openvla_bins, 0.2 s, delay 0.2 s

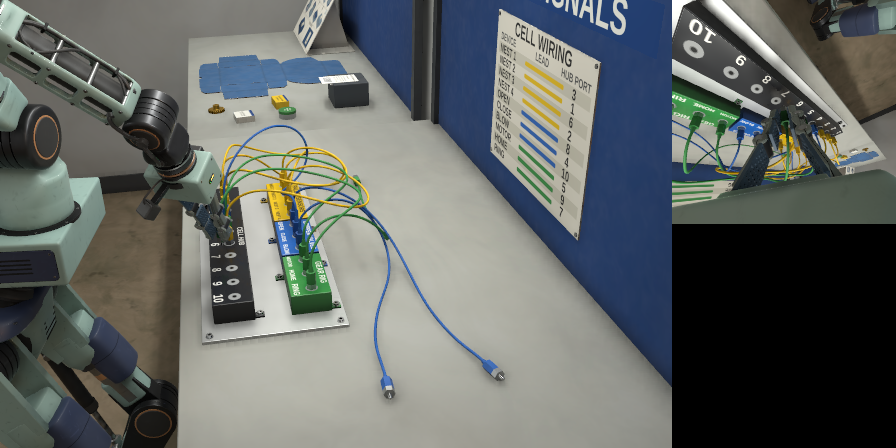R -204 8 1295, 20 54 82, -94 -13 31, 15. Base. Camera 687, -3 -89 -45

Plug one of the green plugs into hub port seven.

128 128 128 128 128 128 0 128 128 128
